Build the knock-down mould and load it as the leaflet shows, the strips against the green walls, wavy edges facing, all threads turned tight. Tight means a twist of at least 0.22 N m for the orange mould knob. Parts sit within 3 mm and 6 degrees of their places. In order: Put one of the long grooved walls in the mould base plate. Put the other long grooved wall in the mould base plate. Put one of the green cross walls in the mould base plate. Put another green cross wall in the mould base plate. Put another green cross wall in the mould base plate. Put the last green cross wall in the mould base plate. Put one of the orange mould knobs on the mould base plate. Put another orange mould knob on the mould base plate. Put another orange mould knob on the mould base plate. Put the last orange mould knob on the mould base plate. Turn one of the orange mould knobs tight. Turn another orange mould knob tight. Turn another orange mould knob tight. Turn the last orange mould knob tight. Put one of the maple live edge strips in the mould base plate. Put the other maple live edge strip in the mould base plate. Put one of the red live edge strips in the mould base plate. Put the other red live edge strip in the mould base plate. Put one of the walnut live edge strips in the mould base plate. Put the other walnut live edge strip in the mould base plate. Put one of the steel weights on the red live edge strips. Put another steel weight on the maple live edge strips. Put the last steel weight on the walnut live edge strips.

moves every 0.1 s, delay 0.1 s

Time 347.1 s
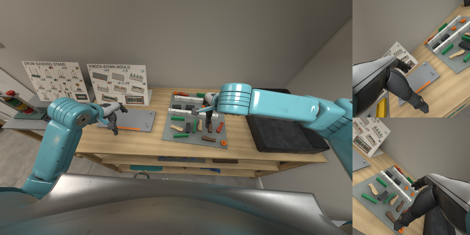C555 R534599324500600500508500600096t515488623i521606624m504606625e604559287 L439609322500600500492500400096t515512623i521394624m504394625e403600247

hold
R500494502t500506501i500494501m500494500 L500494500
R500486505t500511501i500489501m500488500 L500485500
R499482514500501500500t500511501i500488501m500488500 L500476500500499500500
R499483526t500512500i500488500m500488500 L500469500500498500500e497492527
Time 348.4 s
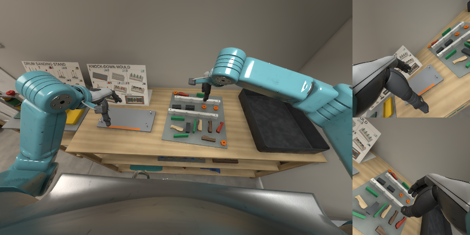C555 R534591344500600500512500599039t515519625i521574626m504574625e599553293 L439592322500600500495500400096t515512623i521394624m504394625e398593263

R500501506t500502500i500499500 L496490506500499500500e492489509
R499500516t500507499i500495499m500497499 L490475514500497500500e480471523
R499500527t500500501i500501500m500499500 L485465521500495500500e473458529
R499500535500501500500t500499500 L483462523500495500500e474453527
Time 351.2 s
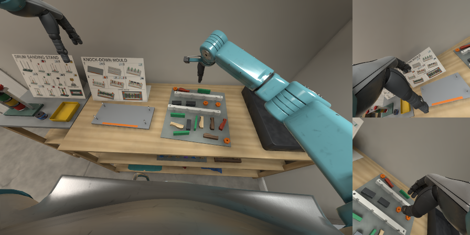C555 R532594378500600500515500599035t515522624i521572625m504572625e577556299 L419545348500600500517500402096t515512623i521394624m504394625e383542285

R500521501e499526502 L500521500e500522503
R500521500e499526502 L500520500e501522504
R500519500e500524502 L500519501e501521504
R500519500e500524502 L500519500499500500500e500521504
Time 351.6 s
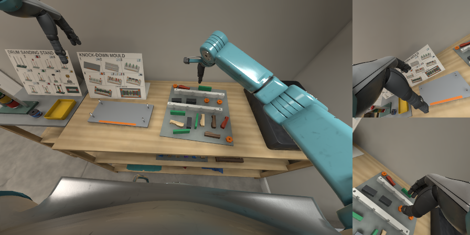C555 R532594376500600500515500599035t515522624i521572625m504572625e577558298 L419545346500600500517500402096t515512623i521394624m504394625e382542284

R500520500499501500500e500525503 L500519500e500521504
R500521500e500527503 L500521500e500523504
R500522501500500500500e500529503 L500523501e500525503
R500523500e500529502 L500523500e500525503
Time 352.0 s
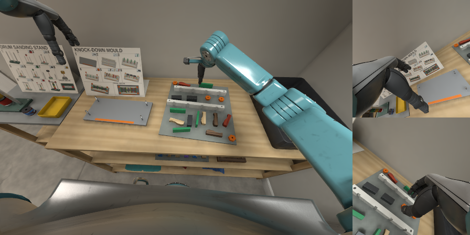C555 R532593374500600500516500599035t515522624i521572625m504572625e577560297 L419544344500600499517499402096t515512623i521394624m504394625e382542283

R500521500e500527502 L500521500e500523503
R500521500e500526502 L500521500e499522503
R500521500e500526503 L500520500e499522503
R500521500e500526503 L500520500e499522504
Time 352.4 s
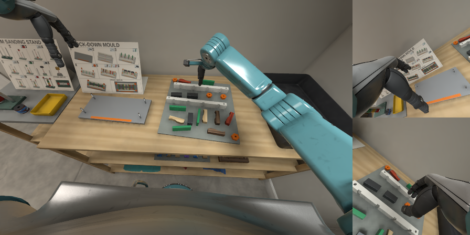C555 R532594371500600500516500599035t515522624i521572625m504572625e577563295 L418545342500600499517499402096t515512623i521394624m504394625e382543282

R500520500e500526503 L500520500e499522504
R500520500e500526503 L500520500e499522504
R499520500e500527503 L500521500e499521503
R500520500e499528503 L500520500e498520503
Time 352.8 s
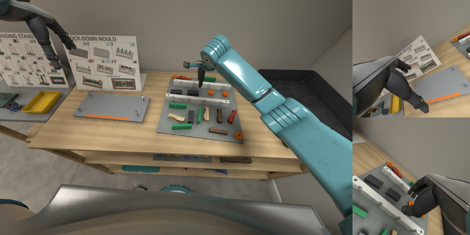C555 R532593368500600500516500599035t515522624i521572625m504572625e577565293 L418544339500600499517499402096t515512623i521394624m504394625e381544281

R500520500e499528503 L500520500e497520502
R500520500e499528503 L500519500e497519502
R500519500e499528503 L500518500e497519502
R500516500e498527504 L500516499e498518504
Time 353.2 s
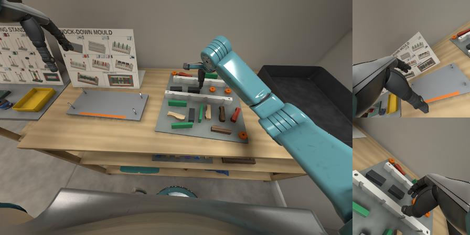C555 R531593365500600500516500599035t515522624i521572625m504572625e576568291 L418544335500600499517499402096t515512623i521394624m504394625e380543278

R500511500e497524504 L500512499e499515504
R500506499e497517502 L500507499e499509502
Re497508500 L500502499501500500500
hold
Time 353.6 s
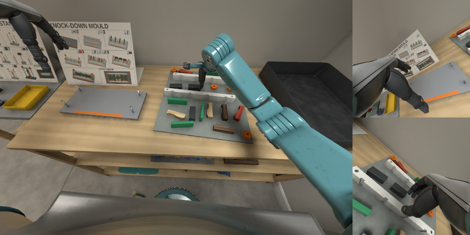C555 R531590362500600500516500599035t515522624i521572625m504572625e575571290 L418541332500600500517500402096t515512623i521394624m504394625e379543277

hold
R500502501500500500500
hold
R500502500500500498500
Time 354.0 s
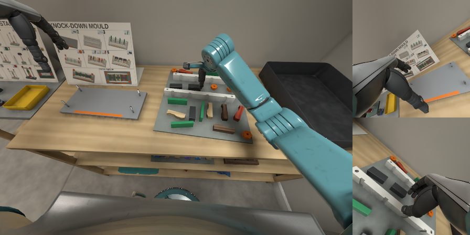C555 R531590362500600500516500599035t515522624i521572625m504572625e575572290 L418541332500600500517500402096t515512623i521394624m504394625e379543277

R498507500499500489500
R496513501497501481500
R496516501497501483500
R498515500498500489500
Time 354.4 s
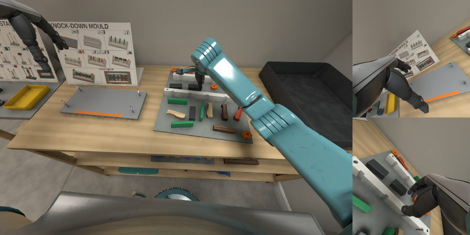C555 R531594362517598497516500599035t515522624i521572625m504572625e571570292 L418541332500600500517500402096t515512623i521394624m504394625e379543277

R500510500
R500505500500500498500
hold
hold
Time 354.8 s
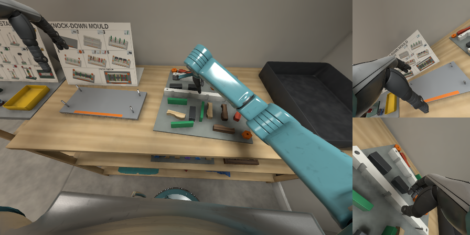C555 R531597362525597496516500599035t515522624i521572625m504572625e568570292 L418541332500600500517500402096t515512623i521394624m504394625e379543277

hold
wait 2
R500512500
R499522500
R500524499
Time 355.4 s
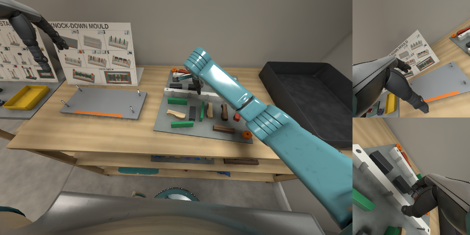C555 R531601362524597496516500599035t515522624i521572625m504572625e568570292 L418541332500600500517500402096t515512623i521394624m504394625e379543277

R499519500
R500512500
hold
hold
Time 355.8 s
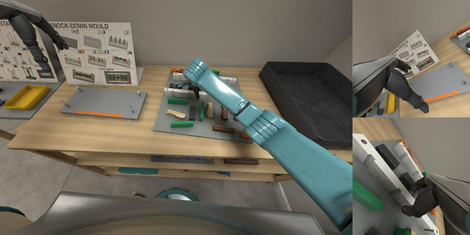C555 R531607362524597496516500599035t515522624i521572625m504572625e567574290 L418541332500600500517500402096t515512623i521394624m504394625e379543277

hold
Rt500505500i500496500m500495500
hold
Ri500496500m500495500
Rt500504500i500496500m500495500
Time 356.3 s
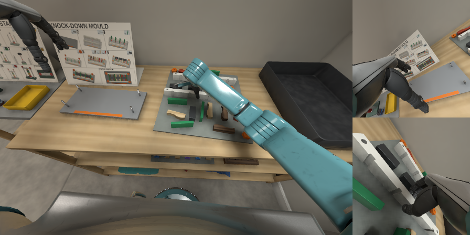C555 R531607362524597496516500599027t515526624i521568625m504567625e567574290 L418541332500600500517500402096t515512623i521394624m504394625e379543277

Ri500496500m500495500
Rt500503500i500496500m500495500
Rt500504500i500496500m500499500
Rt500499500i500496500m500501500
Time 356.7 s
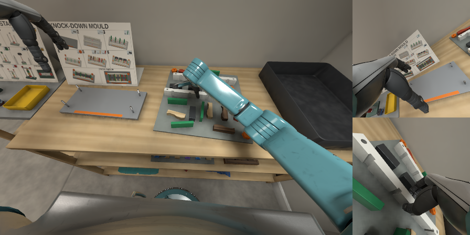C555 R531607362524597496516500599020t515529624i521564625m504563626e567574290 L418541332500600500517500402096t515512623i521394624m504394625e379543277

Rt500501500i500499500m500498499
Rt500505499i500497499m500496499
Rt501511497i500495498m500495498
Rt501512497i500493498
R500497500
R500490500t501512497m500495499
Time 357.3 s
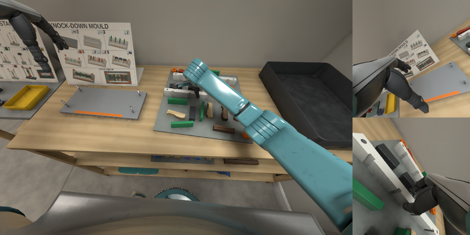C555 R531607362524597496516500599018t515530624i521562625m504563625e567574290 L418541332500600500517500402096t515512623i521394624m504394625e379543277

R500484500
R500483500
R499480499500495500500
R498477498500488500500
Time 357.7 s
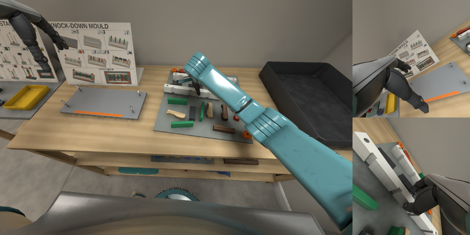C555 R531602362525597496516500599017t516530624i521563625m504562626e567572291 L418541332500600500517500402096t515512623i521394624m504394625e379543277

R496477495500479500500
R493480491500472500500e524496498
R490484487500467500500e526497496
R488489485500465500500e524499494
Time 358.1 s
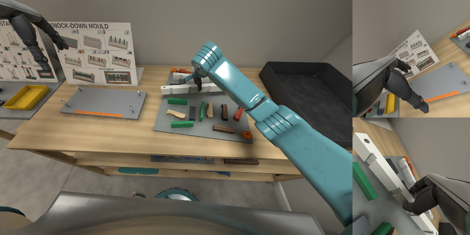C555 R528593359524597505482500598017t516530624i521563625m504562626e574570291 L418541332500600500517500402096t515512623i521394624m504394625e379543277

R488493485500465500500e521500494 L500500500
R489496485500466500500
R489498486499466500500
R489499486499465501500
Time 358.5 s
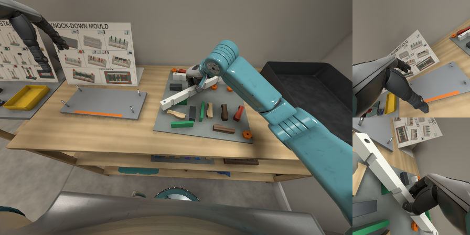C555 R523590354520597516436500577017t516530624i521563625m504562626e583570288 L418542332500600500517500402096t515512623i521394624m504394625e379543277

R489499487500465501500
R490500487500465500500
R490499487500465500500
R490499488499466500500
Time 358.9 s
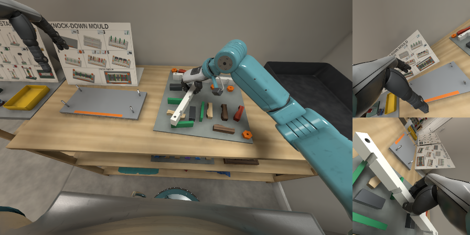C555 R518590348509597524406500535017t516530624i521563625m504562626e587569287 L418542332500600500517500402096t515512623i521394624m504394625e379543277

R490499488499466500500t499511497i499493498
R490499488500465500500
R490500487500465500500
R489500487500465500500
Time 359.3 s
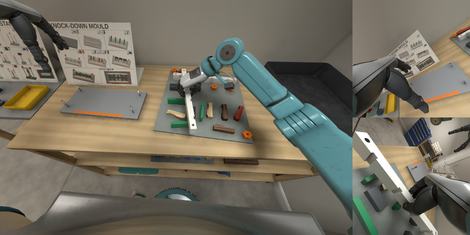C555 R513590343496597525401500485017t515530624i521563625m504562626e585567289 L418542332500600500517500402096t515512623i521394624m504394625e379543277

R488499487500465500500
R488499487500466500500
R488499487500466500500
R487500485500465499500e474483511
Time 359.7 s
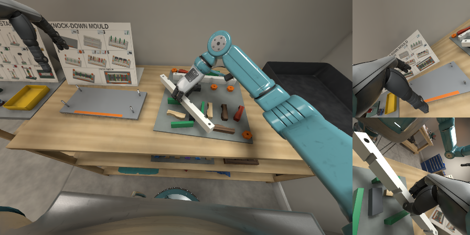C555 R508590337484597519421499439017t515530624i521562625m504562626e577563293 L418542332500600500517500402096t515512623i521394624m504394625e379543277

R485500485501467499500e477478511
R485499485501471500500e480476509
R489499489500480500500e485482506
R496499494500490500500e492491503
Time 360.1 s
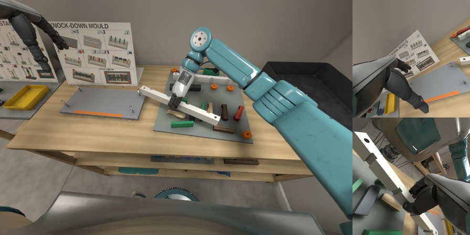C555 R502590331477597511456500410017t515530624i521562625m504562626e567555298 L418541332500600500517500402096t515512623i521394624m504394625e379543277

hold
R500499500
Rm501494497
B501503502
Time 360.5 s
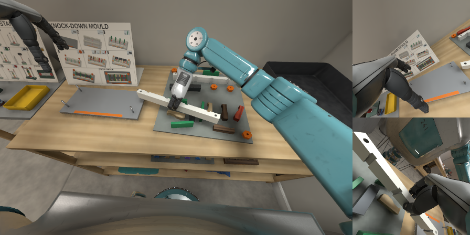C555 R501590330477597510461500408017t515530624i521562625m504562626e565553298 L418542332500600500517500402096t515512623i521394624m504394625e379543277

B504512509
B508525519
B511537529
B514547537
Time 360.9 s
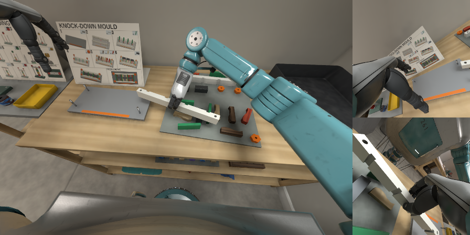C555 R501590330476597510460500408017t515530624i521562625m505562625e568553297 L418541332499600500517500402096t515512623i521394624m504394625e381543277

R499499500 B516554542
B516558544
B516558545
B516556543
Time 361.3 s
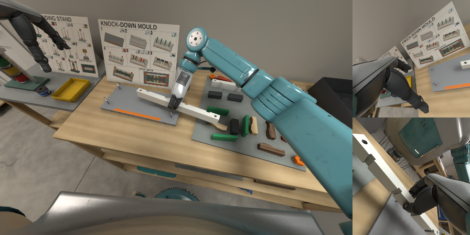C555 R501590330477597510460500408017t515530624i521562625m505562625e570553296 L418542332500600500517500402096t515512623i521394624m504394625e383543277

B515550539
B512541532
B509530524
L502498498500500500500 B505518514
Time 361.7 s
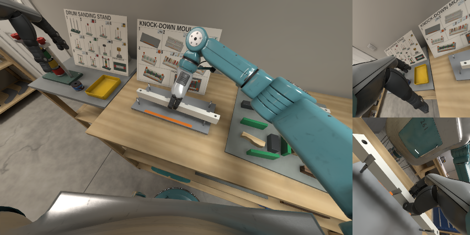C555 R501590330477597510460500408017t515530624i521562625m505562625e568553297 L418542332500600500517500402096t515512623i521394624m504394625e382543277

L502499499
hold
hold
hold
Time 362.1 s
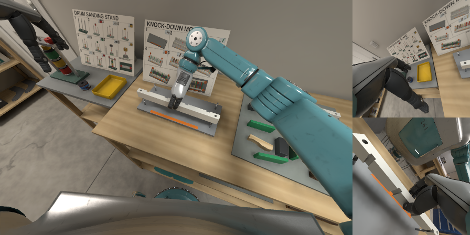C555 R501590330477597510460500408017t515530624i521562625m505562625e564553299 L417542332500600500517500402096t515512623i521394624m504394625e378543277

hold
hold
hold
R499499501
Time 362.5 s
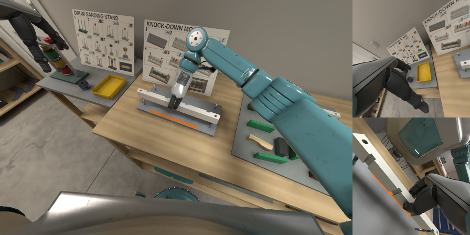C555 R501590330477597510460500408017t515530624i521562625m505562625e565553298 L418542332500600500517500402096t515512623i521394624m504394625e379543277

R497500503
R497502502
R499504501
R501503500500501500500
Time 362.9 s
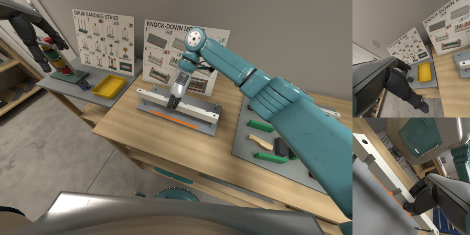C555 R500591331477597510460500408017t515530624i521562625m505562625e564553299 L418542332500600500517500402096t515512623i521394624m504394625e379543277

hold
hold
hold
hold
R501500499499499499500
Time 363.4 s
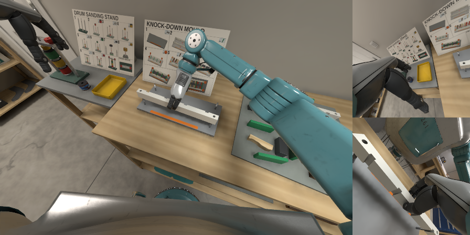C555 R501592331477597510460500409017t515530624i521562625m505562625e564553298 L418542332500600500517500402096t515512623i521394624m504394625e379543277

R502502499498499499500
hold
R501501499
R500502499
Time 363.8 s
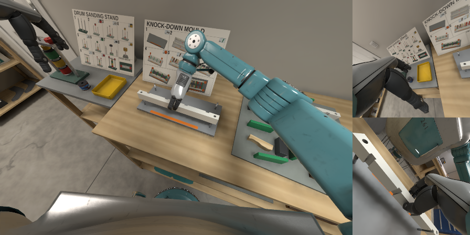C555 R501592330478597508460499408017t515530624i521562625m505562625e563553298 L418542332500600500517500402096t515512623i521394624m504394625e379543277

R500503500
R500504500t501511497m500495498
R500504500
R500504500
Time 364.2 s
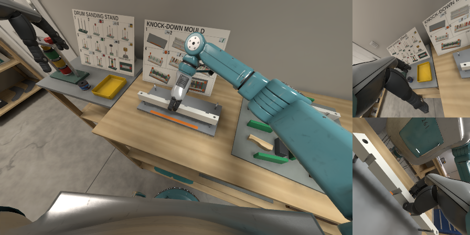C555 R501594330478597508460499408017t515530624i521562625m505562625e563554298 L418542332500600500517500402096t515512623i521394624m504394625e379543277

R501504500
hold
R501501500
hold
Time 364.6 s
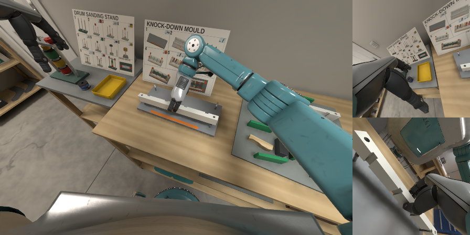C555 R501595330477597508460499408017t515530624i521562625m504562626e563555298 L418542332500600500517500402096t515512623i521394624m504394625e379543277

hold
R501495500
R501489500
R501486499
R501487499
R502491500
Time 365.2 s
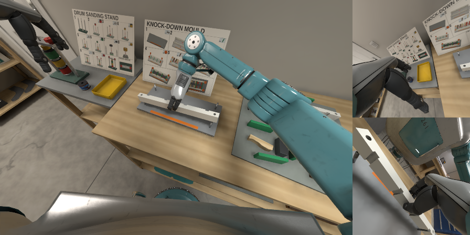C555 R501592330478597508460499408017t515530624i521562625m504562626e563554298 L418542332500600500517500402096t515512623i521394624m504394625e379543277

hold
hold
hold
Rt504511497
hold
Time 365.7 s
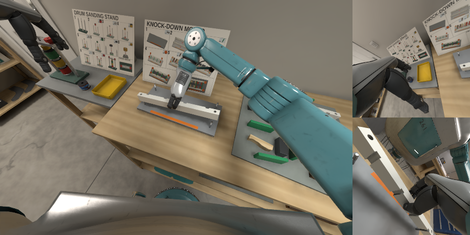C555 R501591331477597508460499408017t514530624i521562625m504562626e563553298 L418542332500600500517500402096t515512623i521394624m504394625e379543277

hold
R503498498501500503500
R505499498501500507500
R507500498501500508500
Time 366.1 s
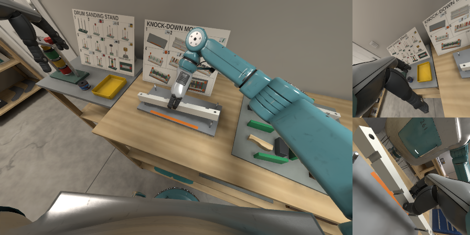C555 R501591330475596509461498408017t515530624i521562625m504562626e564553298 L418542332500600500517500402096t515512623i521394624m504394625e379543277

R506501498502500508500
hold
R503499499500500502500
hold
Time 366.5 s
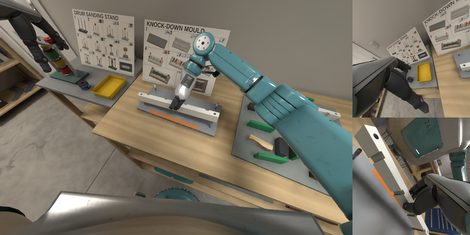C555 R502591330466594511461497408017t515530624i521562625m504562626e569557297 L418542332500600500517500402096t515512623i521394624m504394625e379543277

hold
hold
R502498499501500502500
R503498498503500504500
R504499498504499505500
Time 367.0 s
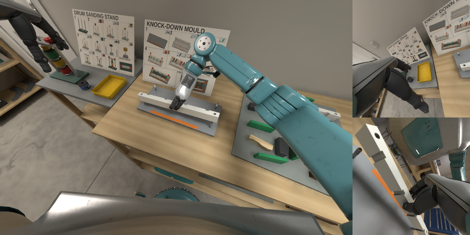C555 R502591330464593512461496408017t515530624i521562625m504562626e570558297 L418542332500600500517500402096t515512623i521394624m504394625e379543277

R505499498503499505500
R503499499
R502500499
R502501499
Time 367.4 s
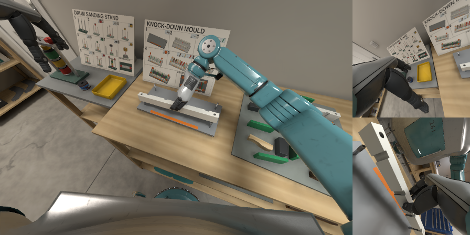C555 R502592330459590514462498408017t516530624i521562625m504562625e573560295 L418542332500600500517500402096t515512623i521394624m504394625e379543277

R502502500
R502503500
R501503499
R501503499
